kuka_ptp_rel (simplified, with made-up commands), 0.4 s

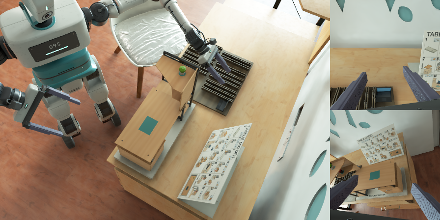R joints 99 48 -65 104 104 -71 -131, 505 -73 503, 38 64 -66, 34 -77 -54, 128. L joints 57 96 -72 92 54 -29 -120, 516 689 268, 73 37 -58, 54 -82 16, 86. Torso joints 381. Base. Camera 1077 -22 1457, -40 26 -88, 49 87 3

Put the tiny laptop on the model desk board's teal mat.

L: PTP_REL {A1 -4.37, A2 -5.00, A3 -7.53, A4 -1.81, A5 -29.39, A6 3.99, A7 26.93}
SET_base({forward 0.4, left 0.0, turn_left -0.01})
